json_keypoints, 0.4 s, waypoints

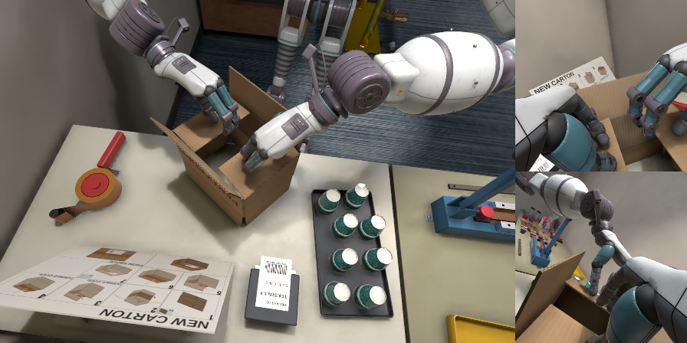R 676 -92 257, 18 43 -89, 36 81 46, 50, tips 24 23 153, 30 93 154, 6 94 154. L 726 11 251, -4 -39 -92, -91 40 -13, 16, tips 27 -36 154, 30 -74 155, 6 -73 155. Base. Camera 1031 104 784, -44 -12 -89, -33 95 3
{"right": {"points": [653.8, -143.0, 363.2, 663.3, -120.4, 240.6, 688.3, -63.5, 273.1], "thumb": [23.5, 22.8, 153.5], "index": [30.1, 93.2, 154.3], "middle": [5.9, 93.5, 154.1]}, "left": {"points": [730.2, 57.6, 361.8, 709.1, 18.3, 249.0, 742.0, 3.6, 253.8], "thumb": [26.8, -36.4, 154.5], "index": [29.8, -73.6, 155.0], "middle": [5.8, -72.7, 154.8]}, "base": [0.0, 0.0, 0.000]}

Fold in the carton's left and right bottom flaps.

{"right": {"points": [650.6, -145.0, 360.8, 659.3, -126.4, 235.6, 688.3, -60.0, 274.5], "thumb": [19.8, 11.2, 154.0], "index": [30.2, 93.1, 154.3], "middle": [5.8, 94.4, 154.1]}, "left": {"points": [729.2, 55.8, 361.6, 707.5, 16.8, 248.5, 742.9, 1.1, 253.8], "thumb": [23.5, -34.9, 155.4], "index": [30.0, -72.9, 154.2], "middle": [5.8, -73.7, 154.5]}, "base": [-0.8, -0.2, 0.000]}
